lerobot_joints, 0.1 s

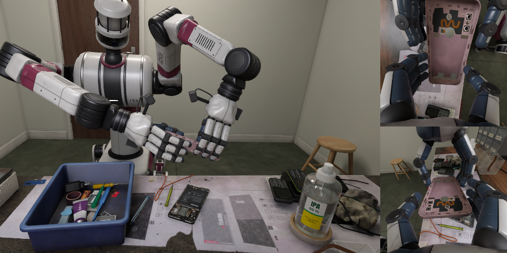R joints 143 1 63 70 17 -28 0, 699 253 171, 0 94 -34, 100 0 0, 93, tips 0 -56 145, 23 55 147, 0 55 147, -23 55 147. L joints 170 -7 -40 79 50 -83 -43, 706 317 163, 2 -35 -94, -100 -1 -1, 73, tips 0 51 145, 23 -39 147, 0 -39 147, -23 -39 147. Torso joints 29. Camera 1277 206 431, -93 12 -35, 10 99 6
{"right_j1.pos": 142.9, "right_j2.pos": 0.8, "right_j3.pos": 62.6, "right_j4.pos": 70.2, "right_j5.pos": 17.5, "right_j6.pos": -28.0, "right_j7.pos": 0.2, "right_grip.pos": 74, "right_thumb_x.pos": 0.0, "right_thumb_y.pos": -55.8, "right_thumb_z.pos": 145.0, "right_index_x.pos": 23.0, "right_index_y.pos": 54.6, "right_index_z.pos": 147.0, "right_middle_x.pos": 0.0, "right_middle_y.pos": 54.6, "right_middle_z.pos": 147.0, "right_ring_x.pos": -23.0, "right_ring_y.pos": 54.6, "right_ring_z.pos": 147.0, "left_j1.pos": 169.5, "left_j2.pos": -7.5, "left_j3.pos": -40.1, "left_j4.pos": 78.7, "left_j5.pos": 50.4, "left_j6.pos": -83.1, "left_j7.pos": -43.1, "left_grip.pos": 58, "left_thumb_x.pos": 0.0, "left_thumb_y.pos": 51.1, "left_thumb_z.pos": 144.9, "left_index_x.pos": 23.0, "left_index_y.pos": -39.3, "left_index_z.pos": 146.7, "left_middle_x.pos": 0.0, "left_middle_y.pos": -39.4, "left_middle_z.pos": 146.6, "left_ring_x.pos": -23.0, "left_ring_y.pos": -39.4, "left_ring_z.pos": 146.6, "t1.pos": 28.9}

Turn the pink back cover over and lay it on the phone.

{"right_j1.pos": 142.8, "right_j2.pos": 0.9, "right_j3.pos": 62.6, "right_j4.pos": 70.2, "right_j5.pos": 17.5, "right_j6.pos": -28.0, "right_j7.pos": 0.2, "right_grip.pos": 55, "right_thumb_x.pos": 0.0, "right_thumb_y.pos": -42.5, "right_thumb_z.pos": 145.0, "right_index_x.pos": 23.0, "right_index_y.pos": 43.9, "right_index_z.pos": 147.0, "right_middle_x.pos": 0.0, "right_middle_y.pos": 43.9, "right_middle_z.pos": 147.0, "right_ring_x.pos": -23.0, "right_ring_y.pos": 43.9, "right_ring_z.pos": 147.0, "left_j1.pos": 169.5, "left_j2.pos": -7.4, "left_j3.pos": -40.0, "left_j4.pos": 78.6, "left_j5.pos": 50.4, "left_j6.pos": -83.1, "left_j7.pos": -43.1, "left_grip.pos": 46, "left_thumb_x.pos": 0.0, "left_thumb_y.pos": 44.1, "left_thumb_z.pos": 145.4, "left_index_x.pos": 23.0, "left_index_y.pos": -35.5, "left_index_z.pos": 146.4, "left_middle_x.pos": 0.0, "left_middle_y.pos": -35.7, "left_middle_z.pos": 146.4, "left_ring_x.pos": -23.0, "left_ring_y.pos": -35.7, "left_ring_z.pos": 146.4, "t1.pos": 28.9}
